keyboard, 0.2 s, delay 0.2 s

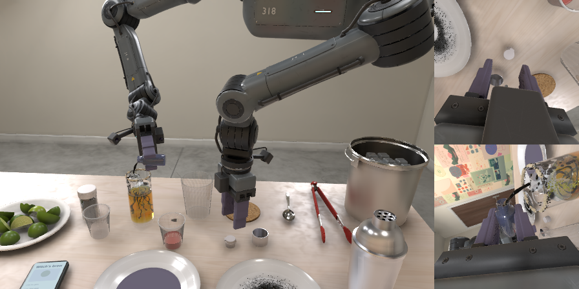R -166 362 745, 26 26 -93, -3 96 26, 29. L 38 459 646, -3 100 -2, -42 0 91, 48. Base. Camera 545, 0 40 92, 100 0 0

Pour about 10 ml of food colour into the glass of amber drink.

R> s1 e1 l1 x29 L> d11 r25 s6 k2 j4
